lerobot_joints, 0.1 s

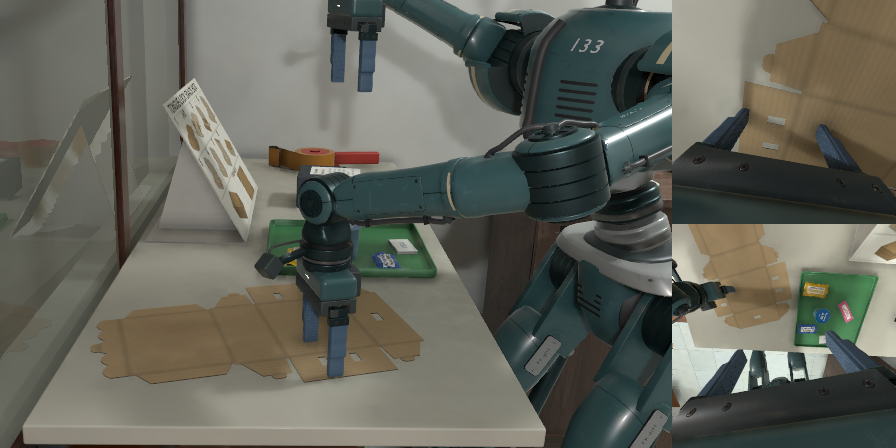R joints 122 38 -94 105 -62 98 -112, 394 -135 345, 0 0 -100, 0 -100 0, 110. L joints 79 23 -99 80 -98 75 -120, 502 91 14, 0 0 -100, 1 -100 0, 93. Torso joints 370. Base. Camera 803 953 471, -33 -90 -29, -94 33 4
{"right_j1.pos": 121.8, "right_j2.pos": 37.7, "right_j3.pos": -94.0, "right_j4.pos": 104.9, "right_j5.pos": -61.6, "right_j6.pos": 98.4, "right_j7.pos": -111.5, "right_grip.pos": 100, "left_j1.pos": 78.5, "left_j2.pos": 22.5, "left_j3.pos": -99.4, "left_j4.pos": 79.9, "left_j5.pos": -98.4, "left_j6.pos": 74.6, "left_j7.pos": -120.2, "left_grip.pos": 85, "t1.pos": 369.9, "forward.pos": 0.0, "left.pos": 0.0, "turn_left.pos": 0.0}

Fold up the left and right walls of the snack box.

{"right_j1.pos": 121.8, "right_j2.pos": 37.6, "right_j3.pos": -94.0, "right_j4.pos": 104.7, "right_j5.pos": -61.6, "right_j6.pos": 98.4, "right_j7.pos": -111.6, "right_grip.pos": 100, "left_j1.pos": 78.4, "left_j2.pos": 25.0, "left_j3.pos": -99.7, "left_j4.pos": 80.9, "left_j5.pos": -98.6, "left_j6.pos": 74.3, "left_j7.pos": -121.6, "left_grip.pos": 85, "t1.pos": 369.8, "forward.pos": -0.1, "left.pos": 0.1, "turn_left.pos": 0.0}
